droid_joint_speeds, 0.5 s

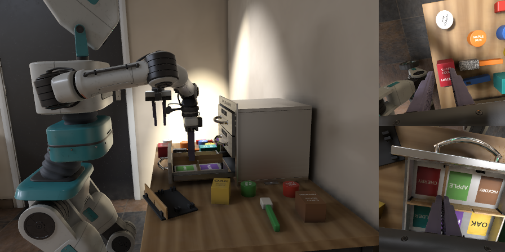R joints 100 13 -109 90 -80 73 -105, 451 -21 82, 0 0 -100, 2 100 0, 3. L joints 84 80 -74 130 -85 98 -42, 329 329 160, 0 0 -100, 100 -3 0, 34. Torso joints 292. Base. Camera 354 -1058 417, 9 98 -20, 99 -10 -4

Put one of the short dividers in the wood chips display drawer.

[0.00, 0.02, -0.01, 0.02, -0.01, -0.01, 0.00, 1.00, 0.00, 0.00, 0.00, 0.00, 0.00, 0.00, 0.00, 0.74, 0.000, 0.000, 0.000, 0.000]
